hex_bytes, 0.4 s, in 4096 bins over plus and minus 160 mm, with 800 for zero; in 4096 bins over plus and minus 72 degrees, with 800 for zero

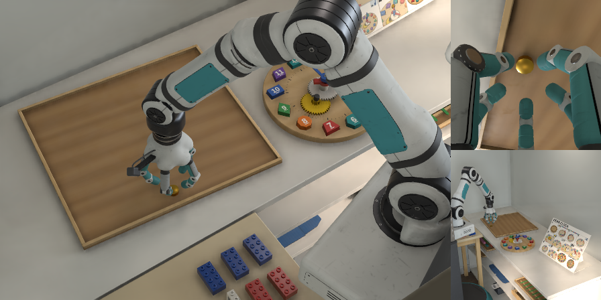R -101 1253 892, 1 100 0, 13 0 99, 50, tips 0 -33 147, 32 -10 146, 19 26 146, -19 27 146, -31 -10 147. Base. Camera 1316, 1 79 61, 100 -2 0

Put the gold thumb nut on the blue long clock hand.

7F77FB86080280B815B618008337FF7D78057FE7E37E37FF80C7DD7FD8328167FC800800800
